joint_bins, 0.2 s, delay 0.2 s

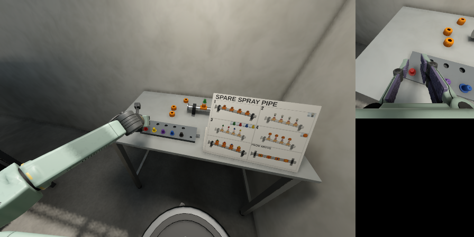R joints -103 101 89 129 121 48 -57, 704 270 96, 76 17 -63, 23 -97 0, 28. Torso joints 615. Base. Camera 240 13 534, 75 11 -65, 15 -99 0

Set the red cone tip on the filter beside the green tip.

128 128 128 128 128 128 128 60 128 128 128 128
